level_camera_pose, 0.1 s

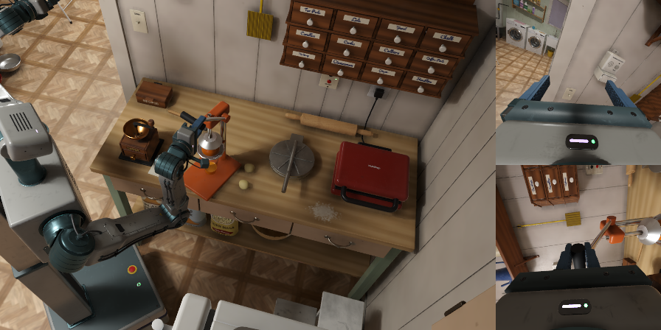R -101 1045 900, 40 10 91, -6 99 -8, 24. L -625 868 1320, 43 7 90, 86 -34 -38, 110. Camera 1517, 4 82 58, 100 -5 0
R475761475540510591494599492024 L344717580543507590586466462110

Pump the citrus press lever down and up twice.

R484750486539528588483596477000
